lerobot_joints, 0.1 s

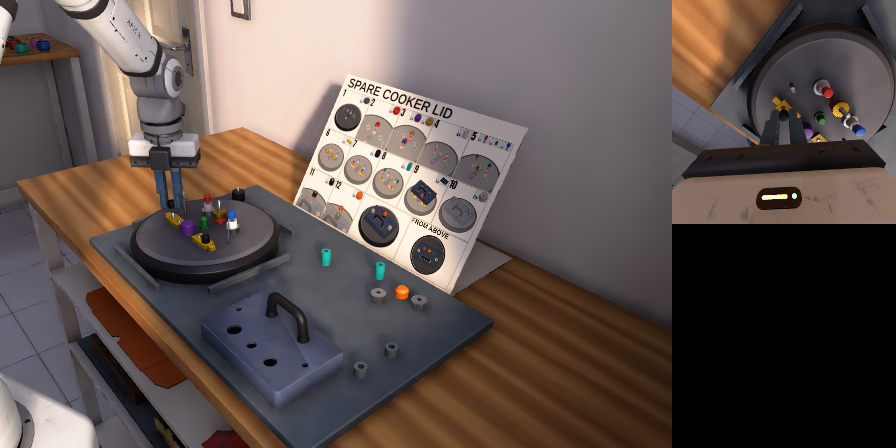R joints -16 31 102 0 46 -13, 574 147 93, 0 1 -100, 48 -87 -1, 13. Torso joints 502. Base. Camera -113 -517 557, 79 38 -48, 45 -89 3
{"j1.pos": -15.8, "j2.pos": 31.4, "j3.pos": 102.2, "j4.pos": 0.4, "j5.pos": 46.4, "j6.pos": -13.4, "grip.pos": 11, "t1.pos": 502.2, "forward.pos": 0.0, "left.pos": 0.0, "turn_left.pos": 0.0}

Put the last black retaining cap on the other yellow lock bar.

{"j1.pos": -15.9, "j2.pos": 32.1, "j3.pos": 102.3, "j4.pos": 0.4, "j5.pos": 45.6, "j6.pos": -13.4, "grip.pos": 0, "t1.pos": 502.2, "forward.pos": 0.1, "left.pos": 0.0, "turn_left.pos": 0.0}
